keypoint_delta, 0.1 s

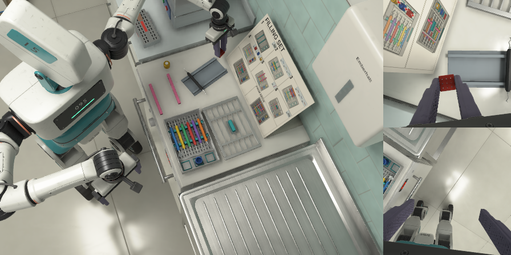R -182 1232 268, 0 100 0, -68 0 -73, 128. L 173 1483 921, 11 99 -10, -67 0 -74, 29. Base. Camera 1576, 3 93 35, 100 -3 0

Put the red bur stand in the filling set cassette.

R500500500 L481502449517497511480499467 B500500500
